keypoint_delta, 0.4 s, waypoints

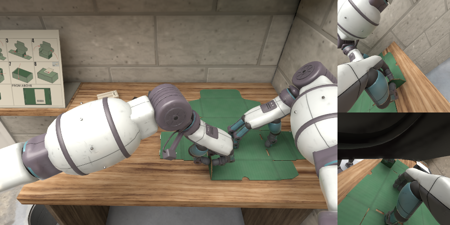R 267 536 475, 0 100 2, -100 0 3, 85, tips 21 5 153, 30 111 154, 6 110 154. L 115 524 388, 1 98 17, -100 0 2, 0, tips 25 -47 131, 28 -69 133, 8 -54 85. Base. Camera 1379, -1 65 76, 100 1 0

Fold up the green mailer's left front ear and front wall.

R495515500512497495503503498t499500501i500500501m500508502 L502501503499501499499501499t501491497i501509498m500499497 B500500500
